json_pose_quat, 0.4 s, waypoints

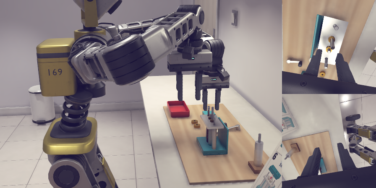R 317 -266 293, 0 0 -100, -100 0 0, 37. L 449 4 163, 0 0 -100, -100 1 0, 31. Base. Camera 140 -1178 581, 5 96 -29, 100 -6 -3
{"right": {"position": [0.317, -0.266, 0.293], "rotation": [0.001, 0.706, -0.708, 0.002], "gripper": 0.037}, "left": {"position": [0.449, 0.004, 0.163], "rotation": [0.000, -0.705, 0.709, 0.002], "gripper": 0.031}, "base": [0.000, 0.000, 0.000]}

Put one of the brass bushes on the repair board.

{"left": {"position": [0.449, 0.004, 0.132]}}
